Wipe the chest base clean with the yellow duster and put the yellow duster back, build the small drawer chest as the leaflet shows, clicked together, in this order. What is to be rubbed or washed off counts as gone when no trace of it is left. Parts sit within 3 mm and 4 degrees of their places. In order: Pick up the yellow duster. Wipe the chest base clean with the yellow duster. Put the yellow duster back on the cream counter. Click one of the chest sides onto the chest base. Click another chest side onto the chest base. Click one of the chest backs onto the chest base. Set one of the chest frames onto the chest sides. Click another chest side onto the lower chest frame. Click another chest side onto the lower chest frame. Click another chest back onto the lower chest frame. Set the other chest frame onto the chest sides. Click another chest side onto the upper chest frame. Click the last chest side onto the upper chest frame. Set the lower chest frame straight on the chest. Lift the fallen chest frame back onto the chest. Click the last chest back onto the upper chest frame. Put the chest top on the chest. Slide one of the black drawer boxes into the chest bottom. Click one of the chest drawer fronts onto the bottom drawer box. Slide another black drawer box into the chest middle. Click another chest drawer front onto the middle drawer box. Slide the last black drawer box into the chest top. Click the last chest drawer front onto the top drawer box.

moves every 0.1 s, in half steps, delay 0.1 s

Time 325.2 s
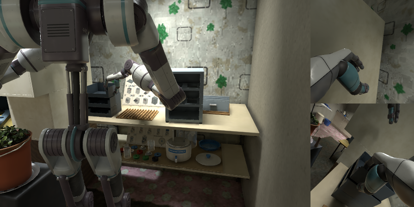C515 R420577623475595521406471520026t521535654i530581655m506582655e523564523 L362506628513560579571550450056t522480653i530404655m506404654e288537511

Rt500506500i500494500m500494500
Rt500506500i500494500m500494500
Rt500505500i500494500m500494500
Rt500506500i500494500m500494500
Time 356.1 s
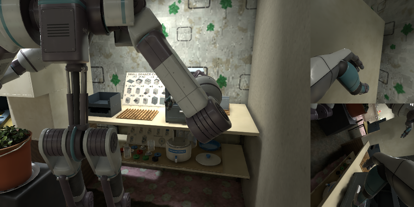C515 R537590557512579560402500518119t521487652i530626655m506630654e546559414 L362506628513560579571550450056t522480653i530404655m506404654e288537511

hold
R486494499497500504500t500505501i500501499m500499500
R470486498495498507500t500509501i500498500m500495500
R442476503492498511500t500511501i500495500m500492500
R418470513487498514500t500511500i500494499m500490500e507512536
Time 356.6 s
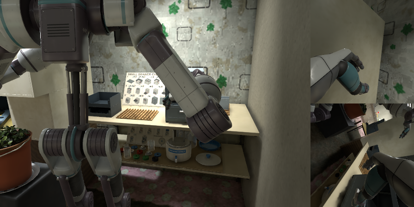C515 R530588557507581558402496518107t521495653i529619656m506626654e547559415 L362506627513560579571550450056t522480653i530404655m506404654e288537511

R395466527485498513500t500511500i500497498m500490500e507524560
R385466539485498513500t500511500m500489500e503532580
R380472553486500512500t500511500i500497499m500489500e496538597
R380472563488500510500t500511500i500493500m500489500e485542611
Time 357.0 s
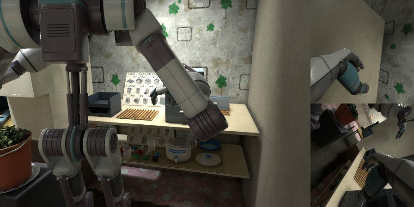C515 R507581565500587549402490518085t521508653i530616655m506612654e547565431 L362506628513560579571550450056t522480653i530404655m506404654e289538511

R381478567488502510500t500511500i500490500m500489500e471544619
R385480570490502510500t500510500i500489500m500489500e459546620
R387480572490502508500t500509500i500489500m500489500e448542623
R386484574490500508500t500508500i500489500m500489500e438538621
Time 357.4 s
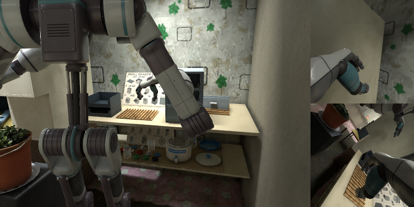C515 R482577579496591541403486521060t521521653i529602655m506599654e540574457 L362507628513561578571550450056t522480653i530404655m506404654e289538511

R385484578492500509500t500508500i500489500m500488500e431530617
R387488578492500509500t500508500i500489500m500488500e426524612
R389490579492500509500t500508500i500489500m500495500e423518607
R389492579492500511500t500502500i500494500m500496500e419512603
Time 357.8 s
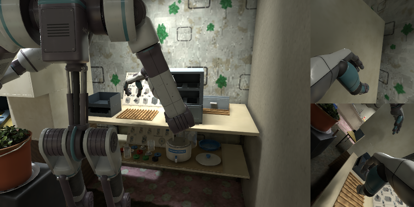C515 R459574595491593535404482522037t521530653i529589655m506585654e525579482 L362506628513560579571550450056t522480653i530404655m506404654e289537511

R389496581491498513500t500502500i500494500m500497500e416506600
R391498583490498512500t500499500i500498500m500499500e415498596
R395502580490496512500t501508498i500493498m500497499e433488593
R405504574490496512500t500501500i500498500m500499500e463476589
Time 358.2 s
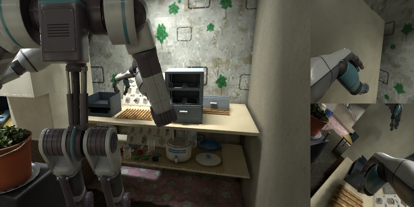C515 R435574612483595527405477522031t521532653i529583655m506583654e509578503 L362506628513560579571550450056t522480653i530404655m506404654e289537511

R426512559490496512500t500501500i500498500e485474570
R447510545492498511500t501508498i500494499m500497499e504472554
R468514527t500499500i501501500m499500500e509482528
R485516513499500504500t500499500
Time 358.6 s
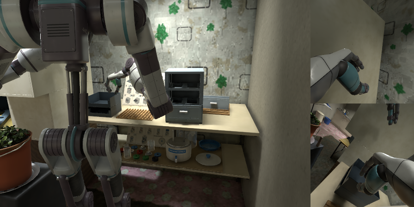C515 R423576621477595521406473522021t522538652i529578654m506581654e508573516 L362506628513560579571550450056t522480653i530404655m506404654e288537511

R495512503t499496502m500502501
Rt500498501
R500502500
hold
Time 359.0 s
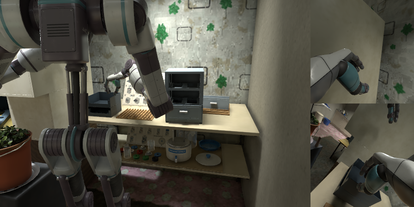C515 R422577622476595521407472522028t521534653i530582654m506583655e507573515 L362506627513560579571550450056t522480653i530404655m506404654e288537511

hold
hold
R500512502500498502500
R501526504
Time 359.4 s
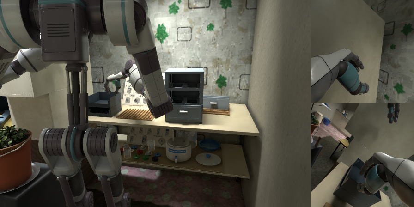C515 R422578622476595521407471521028t521534653i530582654m506583655e507573515 L362506627513560579571550450056t522480653i530404655m506404654e288537511

R502546502502498500500
R500558502502498500500
R500562500
R500554500
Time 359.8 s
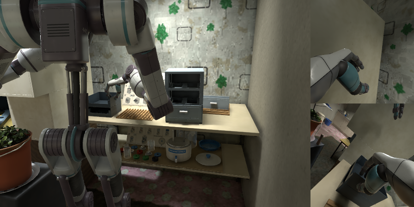C515 R422589622475595521406471520028t521534653i530582654m506583655e507575512 L362506628513560579571550450056t522480653i530404655m506404654e288537511

R500540500
R500526500
R500512500
hold
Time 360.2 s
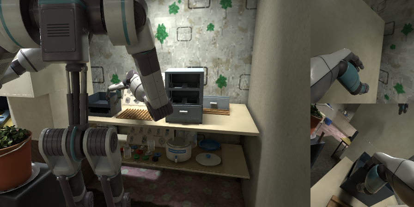C515 R422596622475595521406471520028t521534653i530582654m506583655e507576511 L362506628513560579571550450056t522480653i530404655m506404654e288537511

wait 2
Rt500504500i500497500m500496500
Rt500505500i500496500m500495500
Rt500505500i500495500m500495500
Rt500505500i500495500m500495500
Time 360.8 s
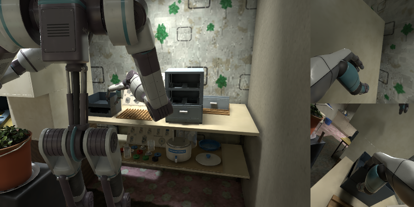C515 R422596622475595521406471520021t522537653i530579655m506579655e507576510 L362506628513560579571550450056t522480653i530404655m506404654e288537511

Rt500504500i500495500m500495500
Rt500504500i500495500m500495500
Rt500504500i500495500m500495500
Rt500504500i500495500m500495500
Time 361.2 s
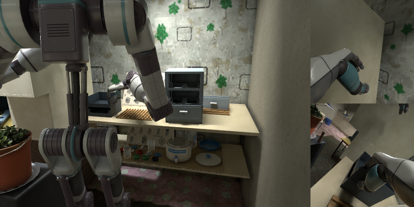C515 R422596622475595521406471520011t522542653i530574655m506573655e507576510 L362506628513560579571550450056t522480653i530404655m506404654e288537511

Rt500504500i500495500m500495500
Rt499504500i500495500m500494500
Rt499505500i500494500
Rt500503499i500498499m500499499
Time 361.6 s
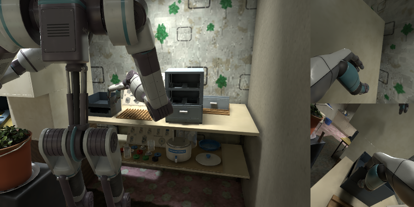C515 R422596622475595521406471520001t522546654i530568655m506567655e507576510 L362506628513560579571550450056t522480653i530404655m506404654e288537511

Rt501510496i499494497m500497497
R500502500t502518493i499490495m500495496
Rt502519493i499488495m500493497
Rt502516494i500490496
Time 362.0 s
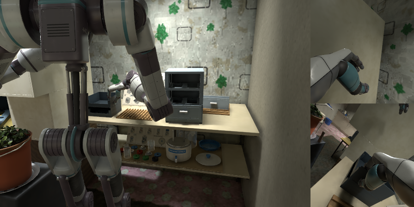C515 R422596622475595521406471520000t522548653i530567654m505567654e507576510 L362506628513560579571550450056t522480653i530404655m506404654e288537511

Rt502514495m501494498
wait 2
R500496500
R500490500
R500482500
R501472496
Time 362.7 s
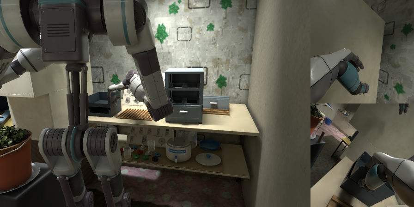C515 R422595622475595521406471520000t522548653i530566654m506567655e507575511 L362506628513560579571550450056t522480653i530404655m506404654e288537511

R507460487e505502495
R518452471502500502500t501517494i499490496m500493496
R534456441504498503500t502519493i499488496m500492496
R551462416505498505500t502521492i499487495m500491495
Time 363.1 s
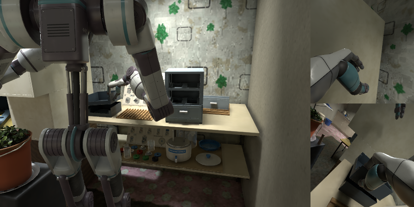C515 R424586618475594521407470520000t522548653i530566654m506567655e511576507 L362507628513560579571550450056t522480653i530404655m506404654e288537511

R564470398505498505500
R573476392503498505500e570510397
R581482393e573502394
R587488396502498502500e575492392
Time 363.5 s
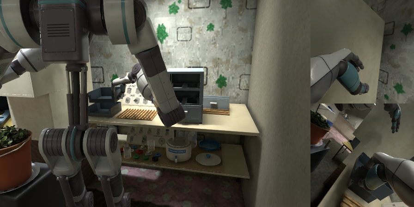C515 R438580597472593525407467518000t522548653i530566654m505567655e526578486 L362506627514560579571550450056t522480653i530404655m506404654e288537510

R592490401e580482391
R596492404500498502500e578474391
R597494406e576466390
R599496407498498502500e572458387
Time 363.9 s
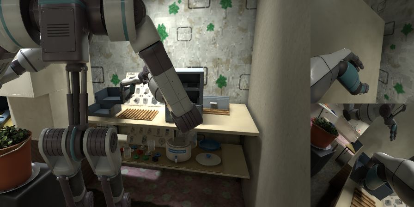C515 R457577576471592526407466517000t522548653i530566654m505567655e542573463 L362506628514560579571550450056t522480653i530404655m506404654e288537510

R601498409498496502500e569450385
R602496412499496504500e560444385
R604494414e550442385
R606494414497498504500e538442387
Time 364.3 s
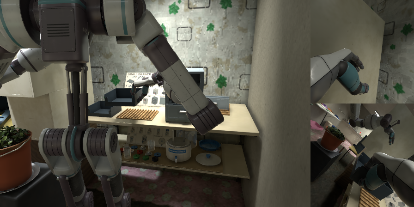C515 R478576557469592525408464515000t522548653i530566654m505567655e554562438 L362506628514560579571550450056t522480653i530404655m506404654e288537510

R611492421500496502500e528442397
R614490426e518444406
R619492433498498502500
R621490442
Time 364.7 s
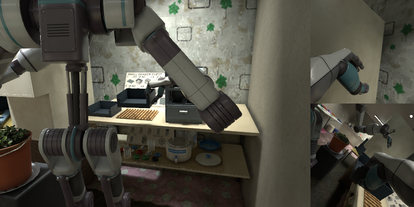C515 R501574540467591524408463514000t522548653i530566654m505567655e558551417 L362506627514560579571550450056t522480653i530404655m506404654e288537510

R625492451
R630496458
R634504470
R634512481498502498500
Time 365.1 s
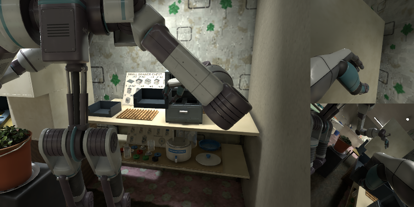C515 R527573530466591524408462514000t522548653i530566654m505567655e560544408 L362506627514560579571550450056t522480653i530404655m506404654e288537510

R630520492
R618526500
R594524508
R570518509498502500500
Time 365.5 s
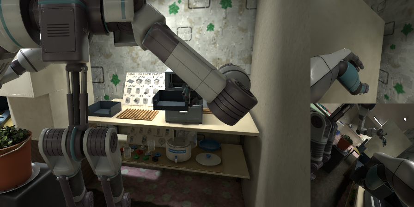C515 R552577528467591524408463515000t522548653i530566654m505567655e564541412 L362506627513560579571550450056t522480653i530404655m506404654e288537511

R545512511
R526506511498500498500
R511502508
hold
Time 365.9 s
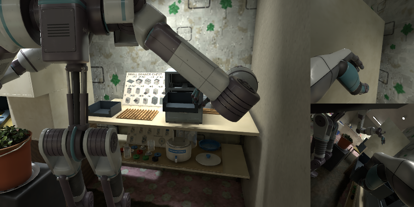C515 R561579530467592523408463515000t522548653i530566654m505567655e567540415 L362506628513560579571550450056t522480653i530404655m506404654e288537511

hold
hold
hold
R500500502502502500500
R499502508502506500500e498500498
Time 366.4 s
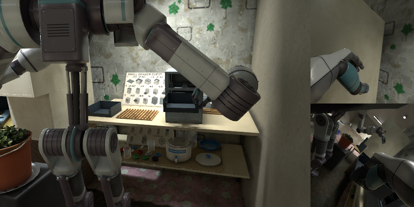C515 R561579531468592523408464516000t522548653i530566654m505567655e567540415 L362506628513560579571550450056t522480653i530404655m506404654e288537511

R496502509502508500500
R496502509502510500500
R496502509502510502500
R498500510
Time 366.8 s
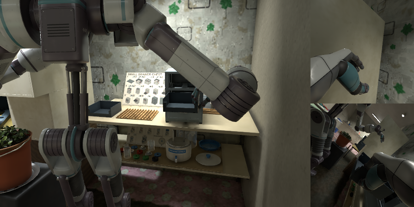C515 R560580533469592525409464521000t522548653i530566654m505567655e565541414 L362506628513560579571550450056t522480653i530404655m506404654e288537511

R500500510502502500500
R502500513
R500500512m501490495
R496498509
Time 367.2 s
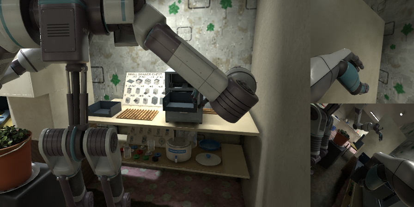C515 R560580535470592526410464522000t522548653i530566654m505567655e566542416 L362506628513560579571550450056t522480653i530404655m506404654e288537511

R494498509
R494498509
R498498510
R502500511
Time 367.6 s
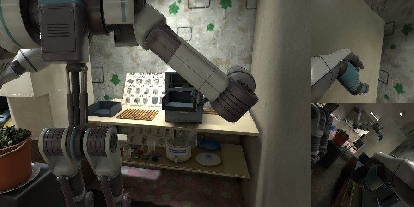C515 R559580537470592526410464522000t522548653i530566654m505567655e566542417 L362506628513560579571550450056t522480653i530404655m506404654e288537511

R504500513
R504500513500498500500
R504500511
R506498509502496500500
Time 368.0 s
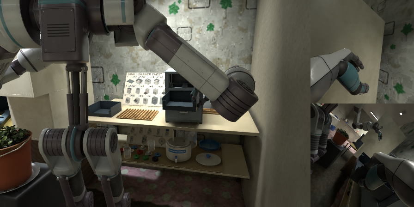C515 R560580540470592526409464522000t522548653i530566654m505567654e568542420 L362506628513560579571550450056t522480653i530404655m506404654e288537511

R509498508502496502500
R509500508500496502500
R509502508500496500500
R509500508500496500500
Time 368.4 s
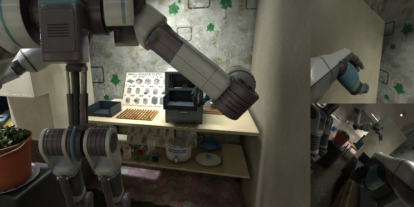C515 R562580541468592525409463519000t522548653i530566654m505567655e570541423 L362506628513560579571550450056t522480653i530404655m506404654e288537511

R509498508500494500500
R509498508
R509500508502496500500
R509500508500496500500
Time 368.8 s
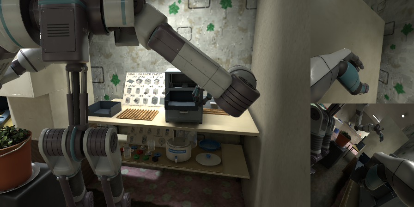C515 R564580543468592524408464516000t522548653i530566654m505567655e572541426 L362506628513560579571550450056t522480653i530404655m506404654e288537511

hold
hold
hold
hold
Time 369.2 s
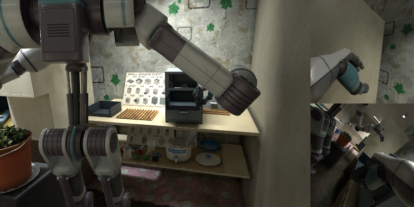C515 R564580544468592523408464515000t522548653i530566654m505567655e573540427 L362506628513560579571550450056t522480653i530404655m506404654e288537511

R504502513502498502500
R507506530
R511506551502498502500
R512506565
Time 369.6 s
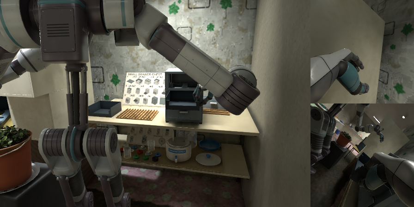C515 R565581548467592523408463514000t522548653i530566654m505567655e574540434 L362506627513560579571550450056t522480653i530404655m506404654e288537511

R512502565e521494563
R508500554500500500500
R505500538
R504500523
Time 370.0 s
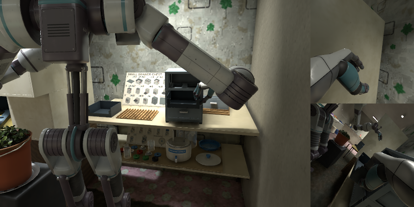C515 R568582560466591522408463513000t522548653i530566654m505567655e578539445 L362506628513561579571550450056t522480653i530404655m506404654e289537511

R502500511
hold
hold
hold
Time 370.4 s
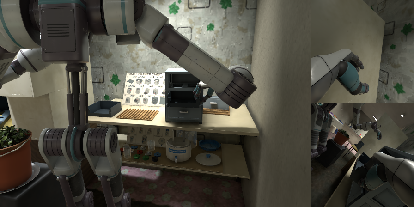C515 R568582563466591523408463513000t522548653i530566654m505567655e578540447 L362506628513560579571550450056t522480653i530404655m506404654e288537511

hold
Rt501511496i499494497m501495497
Rt499500500i500499500m500499500
Rt500499500i500501500m500501500
hold
Rt500499500i500501500m500501500
hold
